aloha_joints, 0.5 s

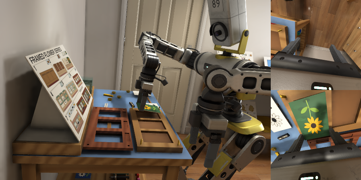R joints 110 25 -111 107 -83 74 -88, 423 -73 70, 12 -4 -99, 24 97 -1, 84. L joints 122 69 -121 104 -79 86 -163, 416 356 101, 0 -1 -100, 25 97 -1, 98. Torso joints 286. Base. Camera 783 739 403, -36 -89 -28, -93 34 10
[2.123, 1.196, -2.115, 1.818, -1.385, 1.498, -2.836, 0.89, 1.912, 0.434, -1.943, 1.860, -1.455, 1.285, -1.529, 0.76, 0.286, 0.000, 0.000, 0.000]

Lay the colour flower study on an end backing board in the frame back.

[2.124, 1.193, -2.115, 1.819, -1.385, 1.500, -2.832, 0.89, 1.880, 0.422, -1.960, 1.856, -1.494, 1.256, -1.513, 0.71, 0.286, 0.000, 0.000, 0.000]
